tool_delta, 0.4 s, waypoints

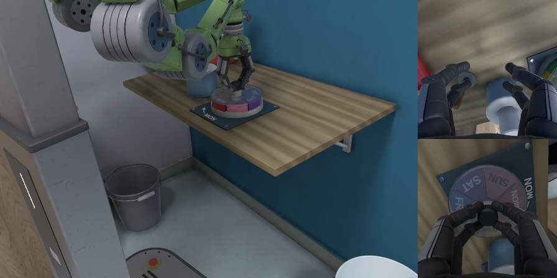R 47 385 1009, 0 100 0, -95 0 -32, 11, tips 19 -13 146, 18 14 146, -18 15 146, -18 -14 146. L 36 364 1243, 0 100 0, 20 0 -98, 57, tips 19 37 146, 18 -37 147, -18 -37 147, -18 36 147. Base. Camera 463, -4 49 87, 100 9 0

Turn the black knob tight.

R499500499500500604489t499501500i500498499m500499499r500501499 L500500500500500500499t500499500i500500500m500500500r500500500 B500500500
